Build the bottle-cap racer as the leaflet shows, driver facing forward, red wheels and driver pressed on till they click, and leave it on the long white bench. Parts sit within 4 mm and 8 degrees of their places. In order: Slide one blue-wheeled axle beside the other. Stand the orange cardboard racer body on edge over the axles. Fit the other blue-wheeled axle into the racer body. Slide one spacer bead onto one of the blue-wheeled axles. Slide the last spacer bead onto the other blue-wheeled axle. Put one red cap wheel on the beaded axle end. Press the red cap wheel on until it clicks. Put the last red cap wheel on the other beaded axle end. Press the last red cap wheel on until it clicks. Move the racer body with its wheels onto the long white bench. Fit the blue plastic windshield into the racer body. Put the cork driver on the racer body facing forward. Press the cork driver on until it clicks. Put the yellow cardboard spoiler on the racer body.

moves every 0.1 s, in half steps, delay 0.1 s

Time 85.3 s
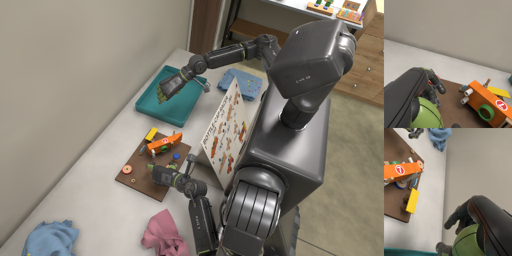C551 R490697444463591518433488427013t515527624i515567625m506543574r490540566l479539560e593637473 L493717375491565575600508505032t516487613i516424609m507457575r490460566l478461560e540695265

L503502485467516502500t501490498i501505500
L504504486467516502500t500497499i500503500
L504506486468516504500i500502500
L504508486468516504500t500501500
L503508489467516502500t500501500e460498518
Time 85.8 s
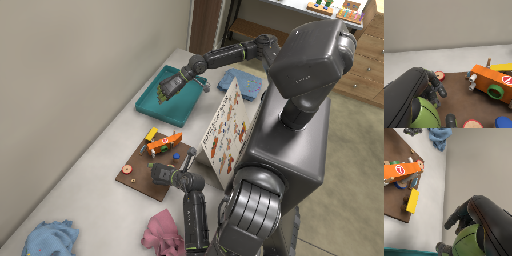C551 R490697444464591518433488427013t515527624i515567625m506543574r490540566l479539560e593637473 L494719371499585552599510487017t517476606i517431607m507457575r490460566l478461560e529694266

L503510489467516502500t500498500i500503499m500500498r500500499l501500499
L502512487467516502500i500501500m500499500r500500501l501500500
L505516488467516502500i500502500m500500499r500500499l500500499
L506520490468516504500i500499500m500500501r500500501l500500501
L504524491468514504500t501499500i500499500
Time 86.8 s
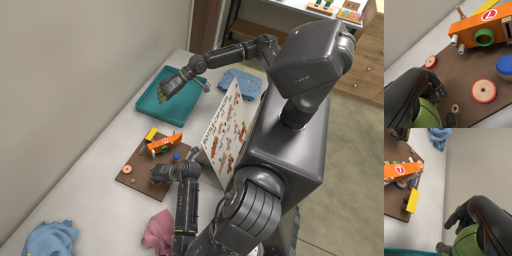C551 R490697444464591518433488427013t515527624i515567625m506543574r490540566l479539560e593637473 L496731365500600501591500459014t517474606i517432607m507457574r490460567l479461560e517694277

hold
L501502497
L501516497e497498499
L501532497498500501500
L502534499
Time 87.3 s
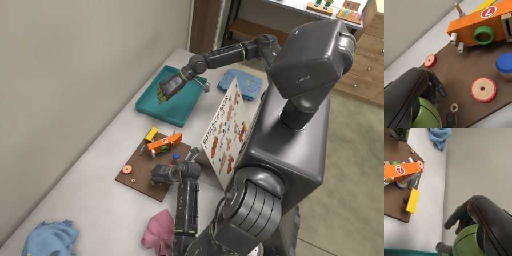C551 R490697444463591518433488427013t515527624i515567625m506543574r490540566l479539560e593637473 L496733365500600501591500459014t518474606i517432607m507457574r490460567l479461560e517694276

L502526499
L501514497
hold
Li500499501
Lt500496501i500504501
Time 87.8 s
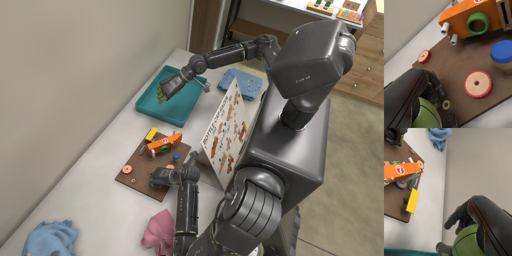C551 R491697444463591518433488427013t515527624i515567625m506543574r490540566l479539560e593637473 L496738365500600501591501459014t517474606i517433607m507457574r490460567l479461560e518694276

hold
hold
Lt500497500i500504501
Li500504501
Lt500498500i500504500
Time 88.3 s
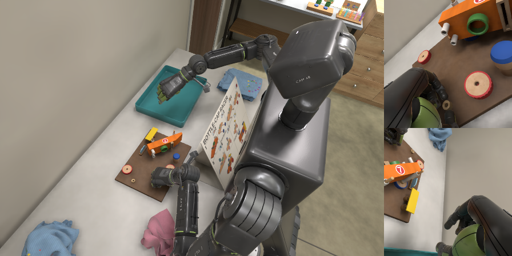C551 R491697444464591518433488427013t515527624i515567625m506543574r490540566l479539560e593637473 L496738365500600501591501459008t517470606i518437607m507457574r490460567l479461560e518694276

Lt500497500i500504500
Lt500497500i500504500
Lt500499500i500500501
Li500501499m500500499r500500499l500500499
Lt501498499i501503499m500500497r500500497l501500497
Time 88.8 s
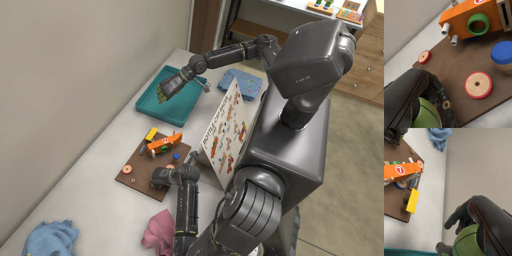C551 R491697444463591518433488427013t515527624i515567625m506543574r490540566l479539560e593637473 L496738365500600501591501459004t517467606i518440607m507457574r490460566l479461560e518694276

hold
L503502496t501497499i501504499m500500497r500500497l501500497
L503498496t500497499m500500497r500500497l501500497
L503492496m500500497r500500497
L501486497
L501480497t500498499i500503499m500500497r500499498l500499498
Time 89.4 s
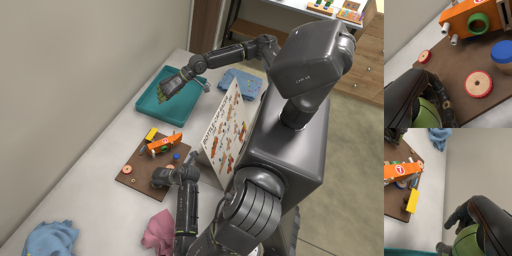C551 R490697444464591518433488427013t515527624i515567625m506543574r490540566l479539560e593637473 L496738365500600500591500459003t518467606i519441607m507457569r490460561l480461555e518694276

L502478499t500499499i500502499m500499498l500499499
L502482499l499499500
L502488499
Lt500499500m500500501r499499500
hold
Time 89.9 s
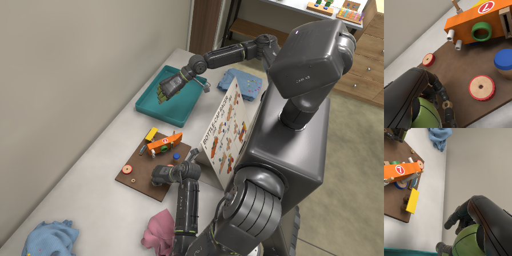C551 R490697444464591518433488427013t515527624i515567625m506543574r490540566l479539560e593637473 L496734365500600500591500459004t518467606i518441607m507456567r491459560l478460554e518694277

R501498497
L499494498
L497474504503500501500
L495450512506500503500e486496512
L490434528515500510500e485498518
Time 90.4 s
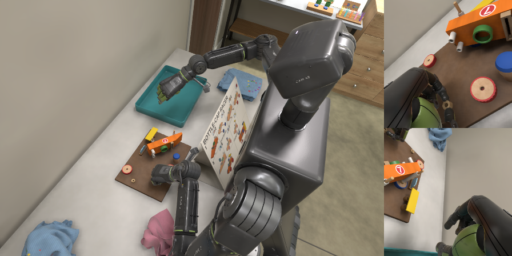C551 R490697444464591518433488427013t515527624i515567625m506543574r490540566l479539560e593637473 L495730366499600502591501459004t518467606i518441607m507456568r490458560l478460555e516694278

L485430543522500515500e487500526
L477434558522500515500
L472440570517500511500
L468450579504500503500
L466460583489500492500
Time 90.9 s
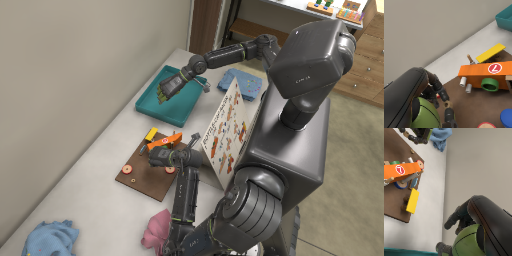C551 R490697444464591518433488427013t515527624i515567625m506543574r490540566l479539560e593637473 L489713382489598517590517460004t518467606i518441607m507456568r490458560l478460555e512694293

L466472583478500485500
L469484576475500484500
L478500555484500488500
L487514535493500495500t500498499i500503499e492482539
L493514513t500497499i500504499e494492515
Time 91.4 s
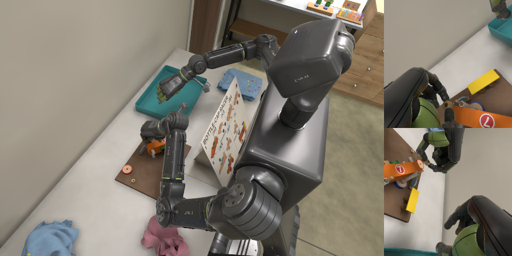C551 R490697444464591518433488427013t515527624i515567625m506543574r490540566l479539560e593637473 L482709400500600501591501459004t518467606i518441607m507456568r490458560l478460555e507688316

L498504501m500500499r500500499l501500499
Ll501499499
Lt500498499i500503499
Lr500500501
L501504497m500500501l500501501
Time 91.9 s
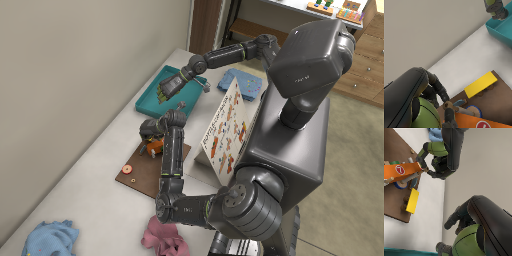C551 R490697444463591518433488427013t515527624i515567625m506543574r490540566l479539560e593637473 L481711402500600500591500459004t517467606i518441608m507456567r490458559l479459554e506687318

L501510497
L501512497
L501510497
hold
L500500500
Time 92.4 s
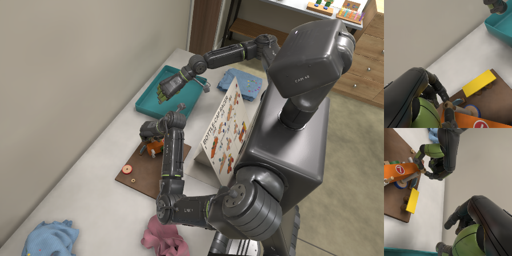C551 R490697444464591518433488427013t515527624i515567625m506543574r490540566l479539560e593637473 L481713402500600500591500459004t517467606i518441608m507456568r490459560l478460555e507688318

hold
hold
hold
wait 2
L500496496
hold
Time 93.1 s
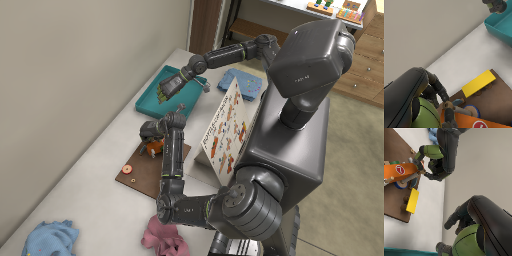C551 R490697444464591518433488427013t515527624i515567625m506543574r490540566l479539560e593637473 L481714403500600500591500459004t517467606i518441608m507456568r490459560l478460555e507688318

hold
hold
L502504499
L502510499
L503512496
L500512496t500499500i500502499
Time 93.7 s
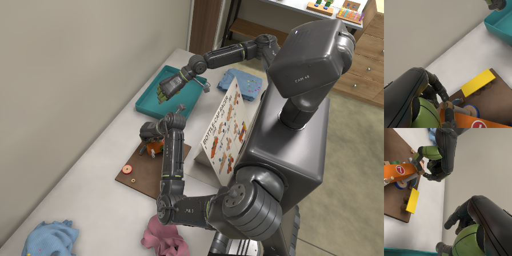C551 R490697444464591518433488427013t515527624i515567625m506543574r490540566l479539560e593637473 L481715402500600500591500459004t517467606i518441608m507456568r490459560l478460555e507688317

L501508497i500501500
Lt500501500i500499500
Lt500504501i500497500
Lt500506501i500495500
Lt500508500i499491499m500500503r500500502l500500502
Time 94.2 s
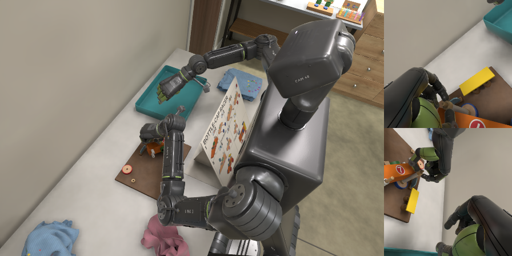C551 R490697444464591518433488427013t515527624i515567625m506543574r490540566l479539560e593637473 L481717402500600500591500459007t517470607i518439608m507456568r490459560l478460555e507689317

Lt500504499i499494499m500500505l501501503
Lt500501499
L501494497m500500503r500500502l501501502
L501474497m499500502r500500502l500500502
L500454496503502501500r500500502
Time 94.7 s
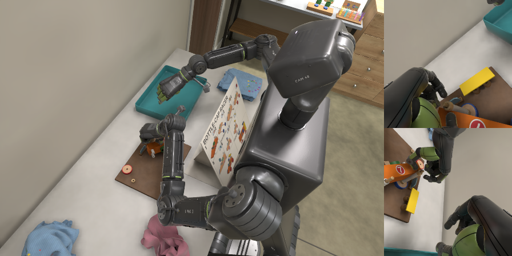C551 R490697444464591518433488427013t515527624i515567625m506543574r490540566l479539560e593637473 L481716402500600500591500459016t517475607i517432607m507456573r490459563l479461558e507688317

L498454488504512503500r500500502
L492468477505522504500
L488482470507528508500r500501501
L488492466509532511500r500501501e477500428
L489500463509532513500e479498420
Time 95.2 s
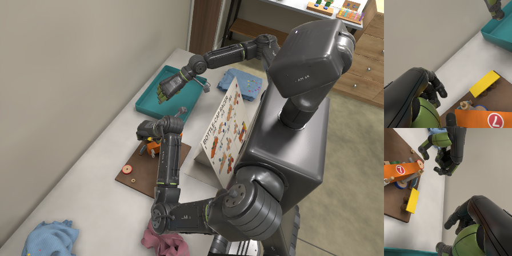C551 R490697444464591518433488427013t515527624i515567625m506543574r490540566l479539560e593637473 L479707398496600505582507444015t517474607i517432607m506456574r490459565l478461559e503688310

L489502463512532514500e482496418
L489504463509532513500e487492418
L488508461507532512500e486486421
L487510459504534511500
L486512458501536511500
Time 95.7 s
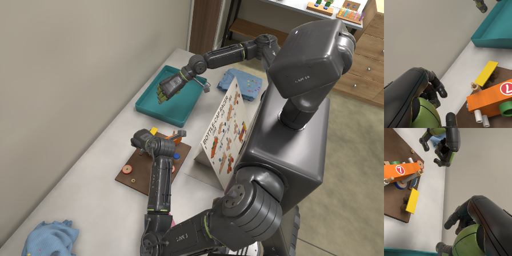C551 R490697444463591518433488427013t515527624i515567625m506543574r490540566l479539560e593637473 L475709388486598516560521423015t517474607i517432607m506456574r490460566l478461559e498686289

L484512459499534510500
L484514459496534505500
L484518459491534500500
L483518461488534500500
L482520464486534496500
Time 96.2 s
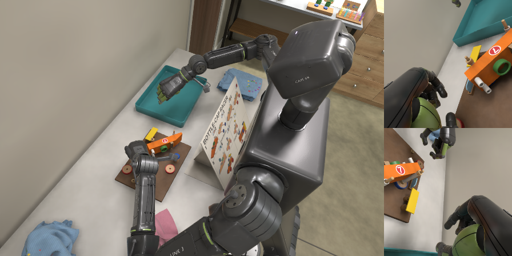C551 R490697444463591518433488427013t515527624i515567625m506543574r490540566l479539560e593637473 L470714377487598515527518405015t517474607i517432607m506456574r490460566l478461559e490673270

L483522466484532493500
L485524465486532492500
L486528467486532492500
L485534469488532491500
L489538472488532491500
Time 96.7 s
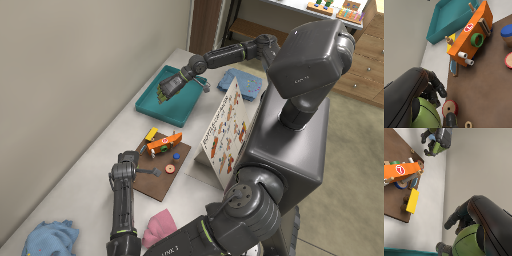C551 R490697444464591518433488427013t515527624i515567625m506543574r490540566l479539560e593637473 L465723368496600504498504400015t517474607i517432607m506456574r490460566l478461559e483663269

L492542477493526495500
L497542486498516496500e498504513
L500526491499508498500e499504510
hold
L502498499
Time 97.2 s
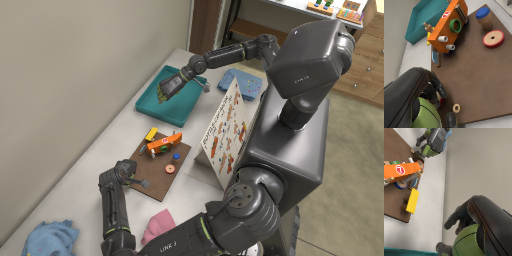C551 R490697444464591518433488427013t515527624i515567625m506543574r490540566l479539560e593637473 L464731364500600501484501401015t517474607i517432607m506456574r490460566l478461559e482663271

hold
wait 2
L503518496
L503536494499500498500
L504538495
L504526498
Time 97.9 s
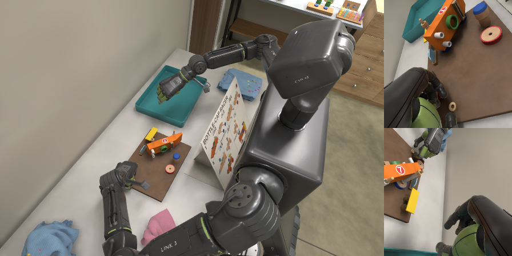C551 R490697444464591518433488427013t515527624i515567625m506543574r490540566l479539560e593637473 L464736364500600500484500401015t517474607i517432607m506456574r490460566l478461559e483666273

L501512497
L501504497
Li500500501
Lt500495500i500504501
hold
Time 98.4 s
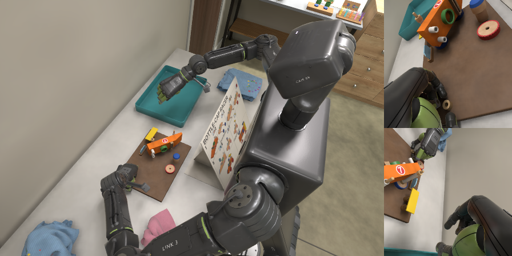C551 R491697444463591518433488427013t515527624i515567625m506543574r490540566l479539560e593637473 L464738364500600500484500401015t518474606i517432607m506456574r490460566l478461559e483667273

Li500504501
Li500504501
Li500504501
Lt500498500i501504500
Lt500497500i501505500
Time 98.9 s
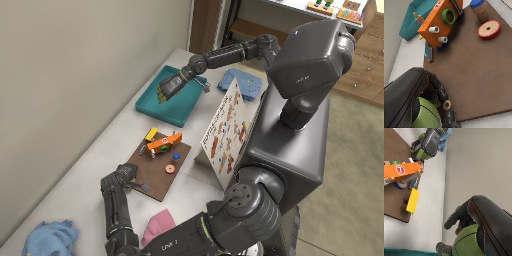C551 R490697444464591518433488427013t515527624i515567625m506543574r490540566l479539560e593637473 L464738364500600501484501401008t518469606i518437607m506456574r490460566l478461559e483667273

Lt500497500
Lt500497500i500504501
Lt500500499i499500500
Lt500498498i500502498m500500497r500500497l501499498
hold
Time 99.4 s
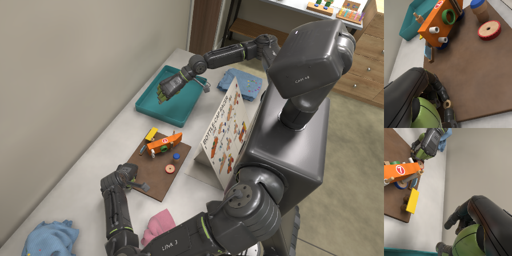C551 R490697444463591518433488427013t515527624i515567625m506543574r490540566l479539560e593637473 L464738364500600501484501401004t517467606i518440607m506456574r490460566l478461559e483667273

Lt501497499i501504499m500500497r500500497l501500497
Li500503500m501500497r500500497l500500498
Lm501500497l500500498
L502498495i500503500m500500497r500500497l500500498
L502492495m500500497r500500497l500499498
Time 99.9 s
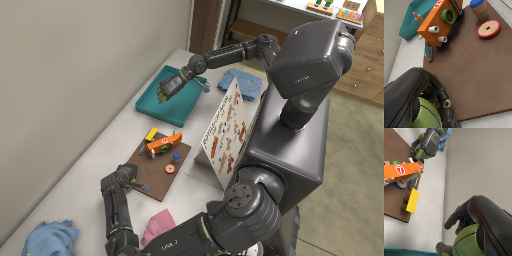C551 R490697444463591518433488427013t515527624i515567625m506543574r490540566l479539560e593637473 L464738364500600501484501401003t518466606i518440607m507456568r490460561l479460555e483667273

L503486496
L502480499t500497499i501504498m500499498r500499498l500499498
L501478497
L501480497
L502488499m500500499r500498499
